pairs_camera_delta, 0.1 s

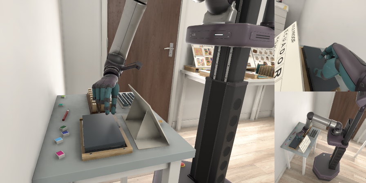R -90 63 582, 4 99 -11, -22 -10 -97, 22, tips 15 22 124, 15 73 125, 6 44 74, -10 40 66, -21 39 60. Base. Camera 300, 5 -96 -28

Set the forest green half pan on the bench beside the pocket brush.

position x=-60 y=-4 z=-8 rotation rx=+11.2 ry=+12.3 rz=+10.1 grip=-3 thumb thumb_x=+0 thumb_y=+1 thumb_z=+0 index index_x=+0 index_y=-2 index_z=+0 middle middle_x=+0 middle_y=+0 middle_z=+0 ring ring_x=-1 ring_y=+0 ring_z=+0 little little_x=+0 little_y=+0 little_z=+0 | base forward=+0 left=+0 turn_left=+0.0
